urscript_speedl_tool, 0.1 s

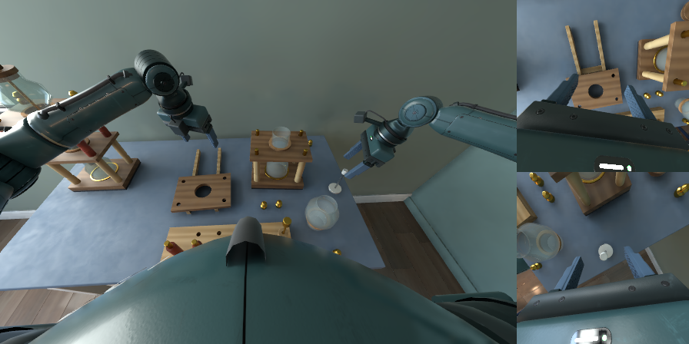R 285 399 364, -33 94 10, 27 -1 96, 74. L -172 330 400, 8 97 25, 96 0 -30, 84. Base. Head -3 50. Camera 532, 0 77 64, 100 0 0

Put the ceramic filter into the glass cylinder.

speedl(in_tool([-0.008, -0.001, 0.011, 0.00, 0.00, 0.00]), a=5) # right
rq_move(175) # right
speedl(in_tool([0.000, 0.000, 0.000, 0.00, 0.00, 0.00]), a=5) # left
rq_move(59) # left
set_base([0.000, 0.000, 0.00])
set_head([0.00, 0.00])
